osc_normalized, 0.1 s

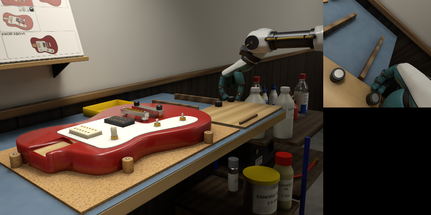R 459 -654 27, 0 0 -100, 91 -41 0, 34, tips 15 22 125, 24 71 126, 6 72 125, -10 41 66, -21 39 60. Base. Camera 377 440 258, 29 -93 -24, -96 -29 -4

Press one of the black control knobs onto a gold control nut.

[0.000, 0.000, 0.000, 0.000, 0.000, 0.000, 0.32, 0.000, 0.007, 0.003, 0.000, -0.007, 0.003, 0.000, 0.000, 0.000, 0.000, 0.000, 0.000, 0.000, 0.000, 0.000, 0.000, 0.000, 0.000]
